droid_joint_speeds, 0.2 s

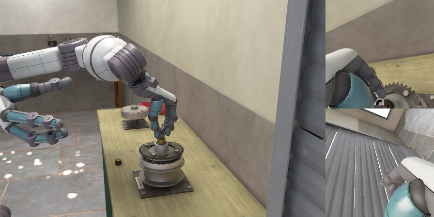R joints 58 40 22 143 6 -99 138, 617 -520 359, 99 -3 11, 1 -91 -41, 119, tips 21 -14 152, 30 130 154, 6 130 155. L joints 138 -10 -92 58 67 -103 103, 853 -239 180, -1 0 -100, -76 -65 1, 14, tips 21 -39 153, 30 -73 154, 6 -75 155. Torso joints 275. Base. Camera 765 -1168 541, 9 95 -30, 100 -10 -1

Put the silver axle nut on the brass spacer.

[0.01, 0.00, -0.01, 0.00, 0.00, -0.01, 0.00, 0.00, 0.000, 0.000, 0.000, 0.000, 0.000, 0.000, 0.000, 0.000, 0.000, 0.01, 0.14, -0.01, 0.23, -0.03, 0.21, -0.25, 1.00, 0.000, 0.000, 0.000, 0.000, 0.000, 0.000, 0.000, 0.000, 0.000, 0.000, 0.000, 0.000, 0.00]
